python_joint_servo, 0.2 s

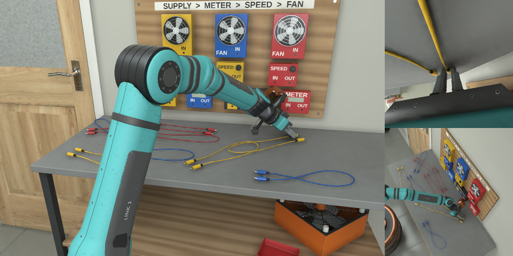R joints 4 20 95 -53 32 72, 957 -153 18, 59 -47 -66, 62 79 0, 12. Camera -182 -471 499, 76 53 -37, 57 -82 -2
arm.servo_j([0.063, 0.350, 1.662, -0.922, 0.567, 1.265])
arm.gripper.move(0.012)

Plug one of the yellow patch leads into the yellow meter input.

arm.servo_j([0.058, 0.275, 1.697, -0.848, 0.560, 1.156])
arm.gripper.move(0.000)
